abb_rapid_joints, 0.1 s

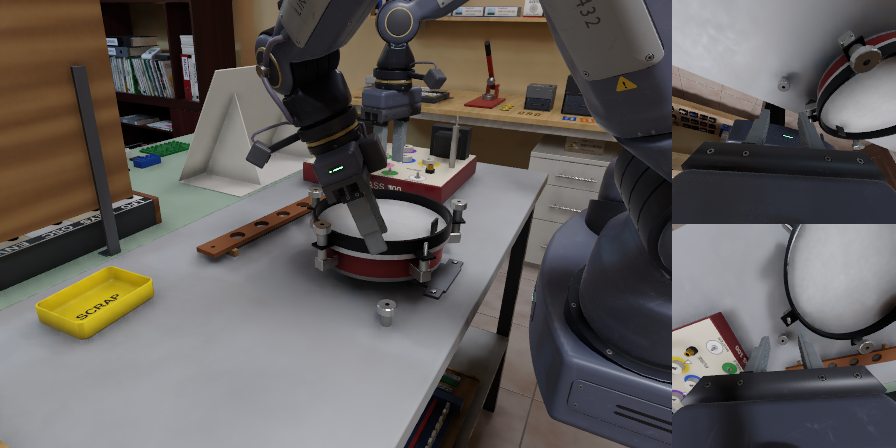R joints -19 34 -4 97 -21 56 42, 469 -119 137, 0 0 -100, 24 97 0, 40. L joints 20 31 31 107 -21 71 -131, 356 168 128, -37 -17 -91, 41 -91 1, 40. Torso joints 498. Base. Camera 142 644 369, 45 -80 -40, -87 -50 1
T_ROB_R: MoveAbsJ [-18.7,33.5,-3.9,97.3,-20.5,56.3,41.6], vmax, fine, tool0;
T_ROB_R: g_MoveTo 40.1;
T_ROB_L: MoveAbsJ [20.2,30.8,30.7,107.1,-21.1,71.4,-130.8], vmax, fine, tool0;
T_ROB_L: g_MoveTo 40.2;
Set_torso [497.5];
Set_base [0.0,0.0,0.0];

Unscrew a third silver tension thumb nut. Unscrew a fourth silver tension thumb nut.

T_ROB_R: MoveAbsJ [-26.9,30.7,-10.4,103.6,-17.1,53.5,69.6], vmax, fine, tool0;
T_ROB_L: MoveAbsJ [15.1,32.5,33.3,103.7,-29.5,74.0,-138.7], vmax, fine, tool0;
